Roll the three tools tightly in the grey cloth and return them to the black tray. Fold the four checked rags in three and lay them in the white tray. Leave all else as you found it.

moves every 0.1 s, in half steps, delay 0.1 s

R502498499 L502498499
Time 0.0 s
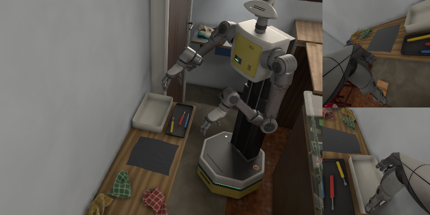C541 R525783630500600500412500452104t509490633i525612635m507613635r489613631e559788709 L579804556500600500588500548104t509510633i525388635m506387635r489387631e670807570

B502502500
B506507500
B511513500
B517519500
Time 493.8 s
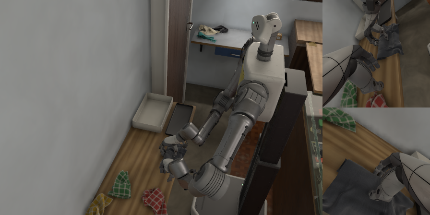C541 R517836530498599490404501528040t514521634i525577636m507578635r489578632e604784593 L515820481483598496523500403039t514477634i525421635m507421635r488421631e550712399

Rt501504500i500494500m500495500r500494500
Rt501505500i500493500m500495500r500494500
Rt500502500i500493500m500495500r500494500
Rt500502500m500494500r500493499
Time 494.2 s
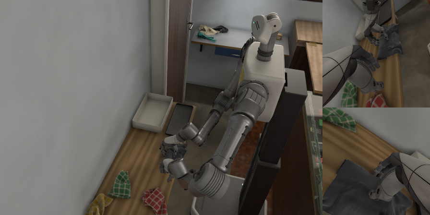C541 R517836530498599490404501528037t514520635i525574636m507574636r489573632e604784593 L515820481483598496523500403039t514477634i525421635m507421635r488421631e550712399

Ri499497499m500494500r500493499
Rm500494500r500493499
Rm500493499r500494499
Rm500493499r500493499
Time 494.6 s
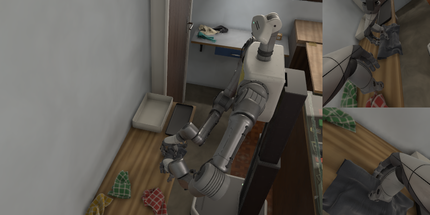C541 R517836530498599490404501528037t513517635i525571636m507569636r489567632e604784593 L515820481483598496523500403039t514477634i525421635m507421635r488421631e550712399

Rt501507499i500499500m500497499r500496499
Rt502513498i500496499m499496498r500496499
Rt502514498i500496499r500497499
hold
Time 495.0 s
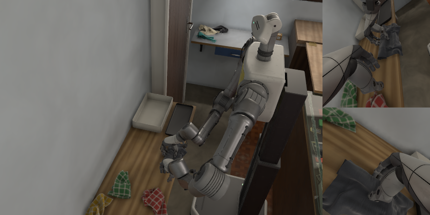C541 R517836530498599490404501528037t513516635i525570636m507568636r488566632e604784593 L515820481483598496523500403039t514477634i525421635m507421635r488421631e550712399

Rt502513499
Rr500497499
hold
Rt502513499
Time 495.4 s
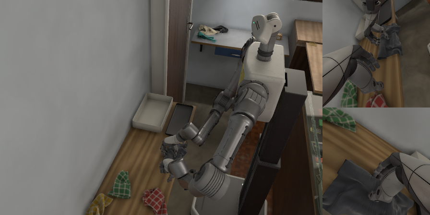C541 R517836530498599490404501528036t513516635i525570635m506568636r488566632e604784593 L515820481483598496523500403039t514477634i525421635m507421635r488421631e550712399

hold
hold
hold
R502498501
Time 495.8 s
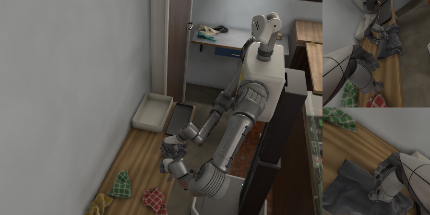C541 R517836530498599490404501528036t513516635i525570635m506568636r488566632e604784593 L515820481483598496523500403039t514477634i525421635m507421635r488421631e550712399

R502496501
R502494501
R501492502
R501492502
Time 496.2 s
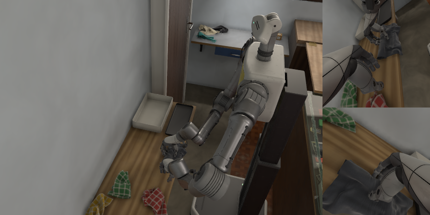C541 R517835530498599490404501529036t513517635i525570636m506568636r488566632e604784593 L515820481483598496523500403039t514477634i525421635m507421635r488421631e550712399

R502492499
R502492499t501512498i500496499
R502490501t501509499m500496499
R501488502i500497499
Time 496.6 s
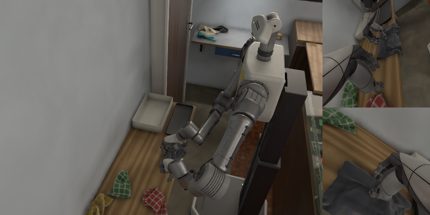C541 R517834530498599490404501528027t514524634i525568635m506567636r488564631e604784593 L515820481483598496523500403039t514477634i525421635m507421635r488421631e550712399

R501486502t500506499m500496499
R501484502t500503499i500498500m500497500
R499480504
R497480505t500502500i500498500
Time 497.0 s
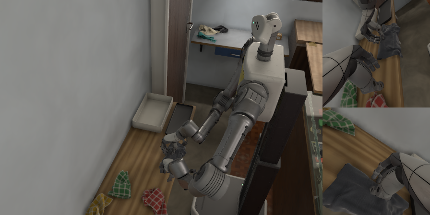C541 R517831530498599490404501528015t516532633i525564634m506562635r488563631e603784593 L515820481483598496523500403039t514477634i525421635m507421635r488421631e550712399

R497478505t500502500i499498500m500499500
R499478504t499497501i500503501m500501500
R499478504t500500501i500500501m500497500r500497500
R497478505t500503501i500497501m500496500r500495500
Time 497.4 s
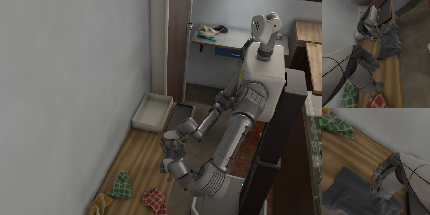C541 R516826531498599490404501528015t515531633i525565635m506561635r488563631e603783593 L515820481483598496523500403039t514477634i525421635m507421635r488421631e550712399

R499486502
R501494502t501505500i500494500m500496500r500495500
Rt501505500i500494499e490498503
Rt501505500i500494499
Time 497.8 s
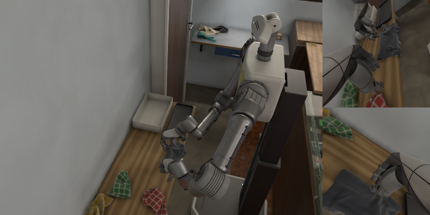C541 R515824532498599490404501528005t516536634i525559636m506556635r488557631e602783593 L515820481483598496523500403039t514477634i525421635m507421635r488421631e550712399

Rt501504500i500497500
R504500499500502500500t500500501i500506500m500507500r500507500
R513504494501506502500t499495500i500510500m500511500r500509500
R522508490501510502500t499492500i500513500m500513500r500509500
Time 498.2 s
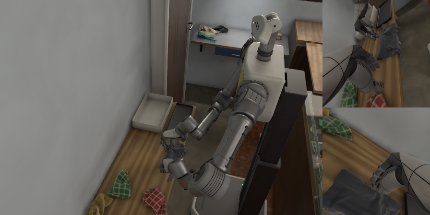C541 R515824531497599490405501530003t517540635i525558635m506559635r488559631e601783594 L515820481483598496523500403039t514477634i525421635m507421635r488421631e550712399

R516506492t498490499i500512500m500511500r500510500
Rt498489499i500511500m500511500r500511500
Rt498489500i500511500m500511500r500512500
Rt498489500i500511500m500511500r500513500
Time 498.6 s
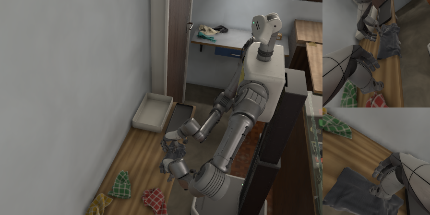C541 R518826530496599490406500533030t515527634i525574635m506574635r488573631e604784591 L515820481483598496523500403039t514477634i525421635m507421635r488421631e550712399

Rt498489500i500511500m500511500r500513500
R504506501
R506516500500502500500
R506522498
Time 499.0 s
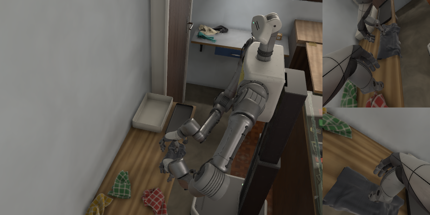C541 R518827530496599490406500533054t513515634i525586635m506587635r488587631e604784591 L515820481483598496523500403039t514477634i525421635m507421635r488421631e550712399

R506526498501502502500
R504524501
R504520501
R504518501
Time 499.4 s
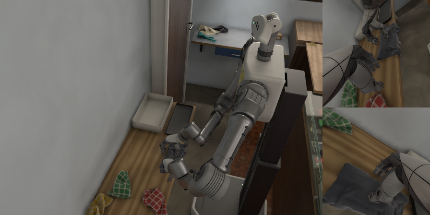C541 R518832529496599491406499535056t513515634i525586635m506587635r488587631e605784590 L515820481483598496523500403039t514477634i525421635m507421635r488421631e550712399

R502516501
R502512501
R502508501
R502504501
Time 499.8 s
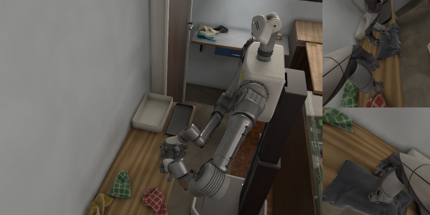C541 R518836529496599491406499535056t513515634i525586635m506587635r488587631e606784590 L515820481483598496523500403039t514477634i525421635m507421635r488421631e550712399

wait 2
Rt501504500i500497500m500498500r500497500
Rt501506500i500495500m500496500r500495500
hold
Rt501504500i500496500m500496500r500495500
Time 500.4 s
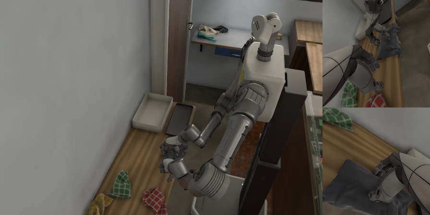C541 R518836529496599491406499535048t513519634i525583635m506585635r488584631e606784590 L515820481483598496523500403039t514477634i525421635m507421635r488421631e550712399

Rt501503500i500496500m500496500r500495500
Rt500503500i500496500m500496500r500495500
Rt500503500i500496500m500496500r500495500
Rt501503500i500496500m500496500r500495500
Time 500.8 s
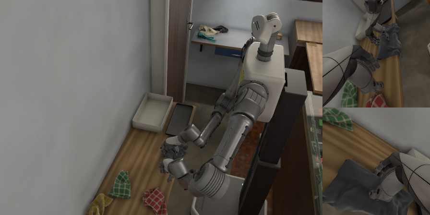C541 R518836529496599491406499535041t514522634i525578635m506580635r488578631e606784590 L515820481483598496523500403039t514477634i525421635m507421635r488421631e550712399

R502500499t501504500i500496500m500496500r500495500
Ri500496500m500496500r500495500
Rt500501500i500495500m500496500r500495500
Rt500501500i500495500m500496500r500494500
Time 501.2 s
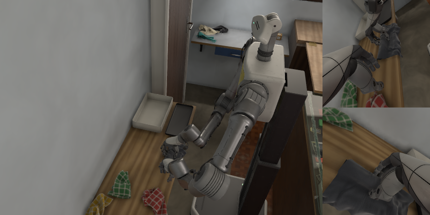C541 R518836529496599491406499535038t514522634i525575636m506577635r488573632e606784590 L515820481483598496523500403039t514477634i525421635m507421635r488421631e550712399

Rt500501500i500494500m500495500r500494500
Ri500494500m500495500r500493499
Ri500493499m500495500r500493499
Ri500492499m500495500r500493499
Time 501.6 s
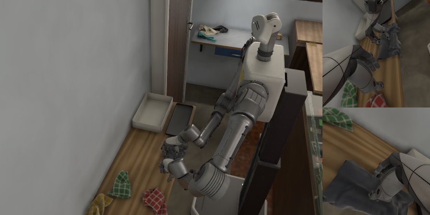C541 R518836529496599491406499535037t513518635i525571636m506572635r488569632e606784590 L515820481483598496523500403039t514477634i525421635m507421635r488421631e550712399

Ri500492499m500495500r501493499
Ri499498499m500495500r501498499
Rm500495500
Rm500494499
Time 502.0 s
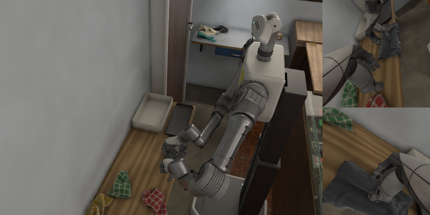C541 R518836529496599490406499535036t513515635i525568636m506568636r489567632e606784590 L515820481483598496523500403039t514477634i525421635m507421635r488421631e550712399

Rt501509499i500498499m500498499
Rt502515498i500494499m500497498r500498499
Rt502521497i499491498m500495498r500497499
Rt502523496i499490497m500494498
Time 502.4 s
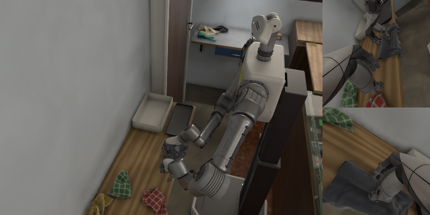C541 R518836529496599491406499535036t513516635i525568636m506568636r489567632e606784590 L515820481483598496523500403039t514477634i525421635m507421635r488421631e550712399

Rt502523496
Rt502522496i499490497m500494498
Rt502523496
Rt502522496
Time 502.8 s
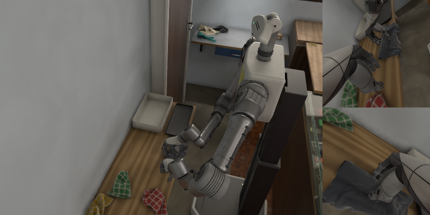C541 R518836529496599490406499535034t513517634i525568635m507568636r489567632e606784590 L515820481483598496523500403039t514477634i525421635m507421635r488421631e550712399

Rt502522496
Rt502522496
Rt502522496
Rt502523496
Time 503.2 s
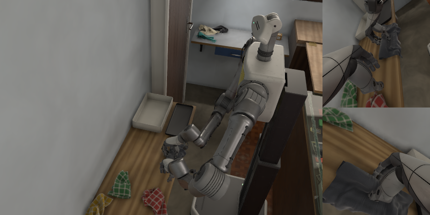C541 R518836529496599490406499535034t513517634i525567636m507568636r489567632e606784590 L515820481483598496523500403039t514477634i525421635m507421635r488421631e550712399

R502500501t502522496
Rt502522496
R502498501t502522496
Rt502522496
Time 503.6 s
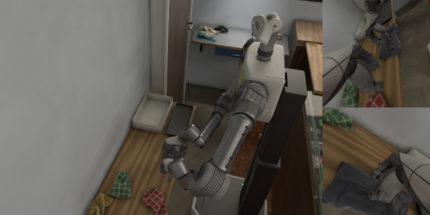C541 R518836529496599490406499535034t513517634i525567636m507568636r489567632e606784590 L515820481483598496523500403039t514477634i525421635m507421635r488421631e550712399

R502496501t502522496
R502494501t502522496
R502494501t502522496e492498502
R502494501t502522496
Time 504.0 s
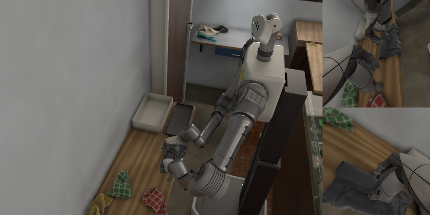C541 R519836529496599490406499535034t513517634i525567635m507568636r489567632e606784590 L515820481483598496523500403039t514477634i525421635m507421635r488421631e550712399

R502492501t502522496
R501492502t502522496
R501490502t502522496
R501488502t502522496
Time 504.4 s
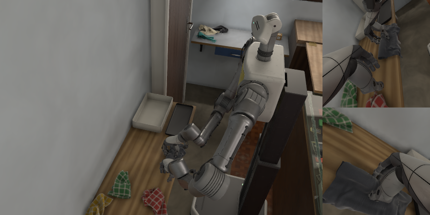C541 R518834529496599490406499535034t513517634i525567635m507568636r489567632e605784591 L515820481483598496523500403039t514477634i525421635m507421635r488421631e550712399

R502488501t502522496
R501488502t502522496
R501490502t502522496
R500490500t502522496
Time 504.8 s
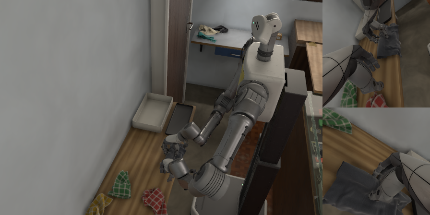C541 R518832530496599490406499535034t513517634i525567635m507568636r489567632e605784591 L515820481483598496523500403039t514477634i525421635m507421635r488421631e550712399

R502492501t502522496
R502494501t502522496
Rt502522496
Rt502522496
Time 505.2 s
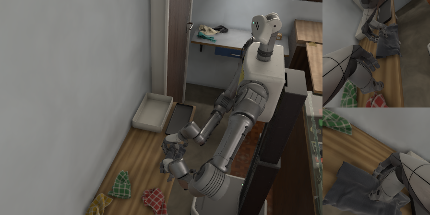C541 R518831529496599490406499535034t513517634i525567635m507568636r489567632e605784591 L515820481483598496523500403039t514477634i525421635m507421635r488421631e550712399

Rt502522496
Rt502522496
Rt502522496
Rt502522496
R501494502t502522496
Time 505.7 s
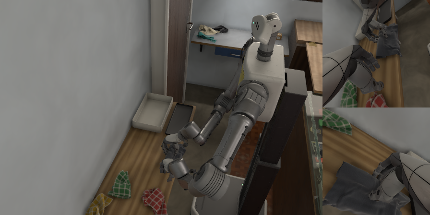C541 R518831529496599490406499535034t513517634i525567635m507568636r489567632e605784590 L515820481483598496523500403039t514477634i525421635m507421635r488421631e550712399

R497490505t502522496
R496486507t502522496
R494482510t502522496
R494480510500498500500t502522496
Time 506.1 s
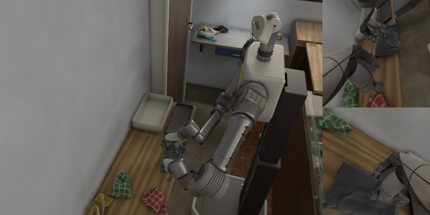C541 R517828531496599490406499535034t513517634i525567635m507568636r489567632e604784591 L515820481483598496523500403039t514477634i525421635m507421635r488421631e550712399

R493478512t502522496
R493480514t502522496
R493480514t502522496
R492480517500498500500t502522496e485496514
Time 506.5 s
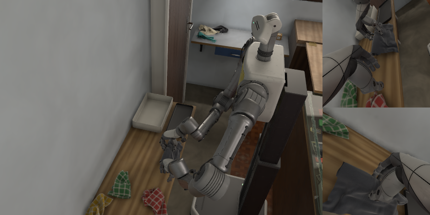C541 R515824533496599490406499534034t513517634i525567635m507568636r489567632e603784593 L515820481483598496523500403039t514477634i525421635m507421635r488421631e550712399

R491482521t502522496
R492482525t502522496
R491480529t502522496
R493480529501498502500t502522496
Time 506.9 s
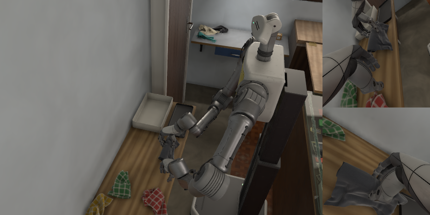C541 R513821538496599490406499533034t513517634i525567635m507568636r489567632e601783597 L515820481483598496523500403039t514477634i525421635m507421635r488421631e550712399

R493482529t502522496
R496486524t502522496
R497490519t502522496
R499494511t502522496
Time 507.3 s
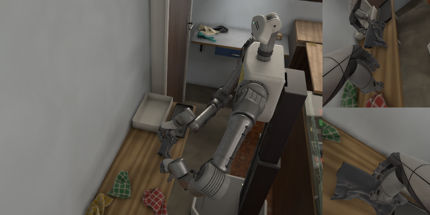C541 R511818543496599490405499532034t513517634i525567635m507568636r489567632e601783600 L515820481483598496523500403039t514477634i525421635m507421635r488421631e550712399

Rt502522496
Rt502522496
Rt502522496
Rt502522496
Rt502522496
R504494507t502522496
R508488521t502522496
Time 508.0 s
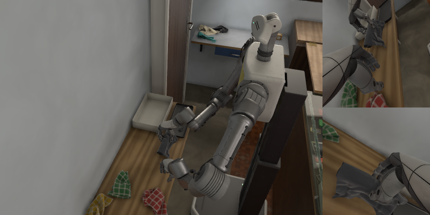C541 R511818544496599490405499532034t513517634i525567635m507568636r489567632e601783601 L515820481483598496523500403039t514477634i525421635m507421635r488421631e550712399

R514482536t502522496e506498531
R518480551t502522496
R520482561t502522496
R522490567t502522496
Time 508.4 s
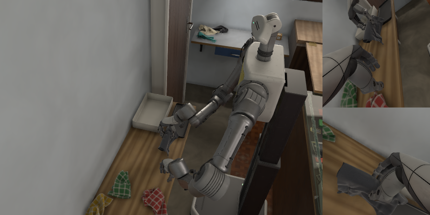C541 R513815551495599490405499532034t513517634i525567635m507568636r489567632e604783607 L515820481483598496523500403039t514477634i525421635m507421635r488421631e550712399

R525498572t502522496
R528500582t502522496e536494565
R530498589t502522496e537488571
R530498591t502522496
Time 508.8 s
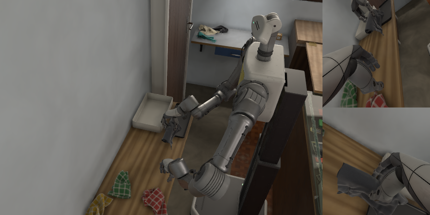C541 R518814567495599490405499532034t513517634i525567635m507568636r489567632e612782619 L515820481483598496523500403039t514477634i525421635m507421635r488421631e550713399

R530498591t502522496
R529500587t502522496
R526498582t502522496e539476562
R522498569t502522496
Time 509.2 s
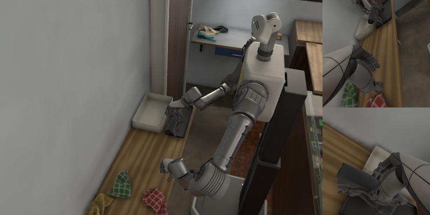C541 R525814586495599490405499532034t513517634i525567635m507568636r489567632e623779633 L515820481483598496523500403039t514477634i525421635m507421635r488421631e550713399

R520500559t502522496
R515502548t502522496
R513504540t502522496
R512510536t502522496
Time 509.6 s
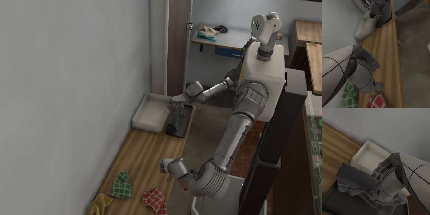C541 R529814599495599490405499532034t513517634i525567635m507568636r489567632e630775643 L515820481483598496523500403039t514477634i525421635m507421635r488421631e550713399

R510512530t502522496
R508514523t502522496
R504514515t502522496
R502516508t502522496
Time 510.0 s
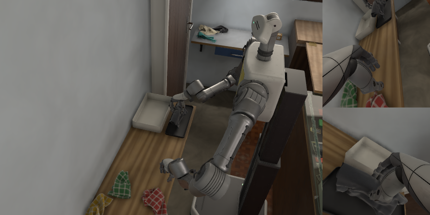C541 R530817606496599490405499532034t513517634i525567635m507568636r489567632e634773646 L515820481483598496523500403039t514477634i525421635m507421635r488421631e550713399

R499518502t502522496
R498518501t502522496
R497516503t502522496e492498502
R495518505t502522496e490498503
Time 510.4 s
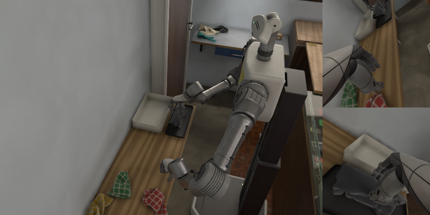C541 R530821606496599490405499532034t513517634i525567635m507568636r489567632e635773645 L515820481483598496523500403039t514477634i525421635m507421635r488421631e550713399

R493516504t502522496e491502498
R493516504t502522496e491504496
R491514504t502522496e491502496
R493510504t502522496e491502496
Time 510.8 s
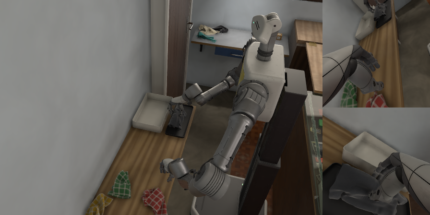C541 R528825607496599491405499532034t513517634i525567635m507568636r489567632e633773645 L515820481483598496523500403039t514477634i525421635m507421635r488421631e550713399

R496506501t502522496e493502498
R498502501t502522496e496500499
Rt502522496e496500499
R502498501t502522496
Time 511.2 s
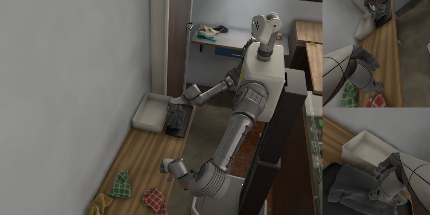C541 R526827607496599491405499532034t513517634i525567635m507568636r489567632e632774645 L515820481483598496523500403039t514477634i525421635m507421635r488421631e550713399

Rt502522496
Rt502522496
Rt502522496
Rt502522496
Rt502522496
Rt502522496
Rt502522496
Rt502522496
Rt502522496
Rt502522496
Rt502522496
Rt502522496
Rt502522496
Rt502522496
Rt502522496
Rt502522496
Rt502522496
Rt502522496
Rt502522496
Rt502522496
Rt502522496
Rt502522496
Rt502522496
Rt502522496
Rt502522496
Rt502522496
Rt502522496
Rt502522496
Rt502522496
Rt502522496
Rt502522496
Rt502522496
Rt502522496
Rt502522496
Rt502522496
Rt502522496
Rt502522496
Rt502522496
Rt502522496
Rt502522496
Rt502522496
Rt502522496
Rt502522496
Rt502522496
Rt502522496
Rt502522496
Rt502522496
Rt502522496
Rt502522496
Rt502522496
Rt502522496
Rt502522496
Rt502522496
Rt502522496
Rt502522496
Rt502522496
Rt502522496
Rt502522496
Rt502522496
Rt502522496
Rt502522496
Rt502522496
Rt502522496
Rt502522496
Rt502522496
Rt502522496
Rt502522496
Rt502522496
Rt502522496
Rt502522496
Rt502522496
Rt502522496
Rt502522496
Rt502522496
Rt502522496
Rt502522496
Rt502522496
R502494501502500506500t502522496
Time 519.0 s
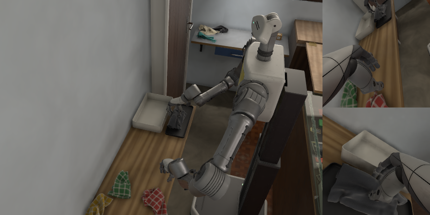C541 R527827608496599491405499532034t513517634i525567635m507568636r489567632e632774645 L515820481483598496523500403039t514477634i525421635m507421635r488421631e550713399

R502490501504500514500t502522496
R502486501506500521500t502522496
R504484501507500527500t502522496
R502482501508500531500t502522496
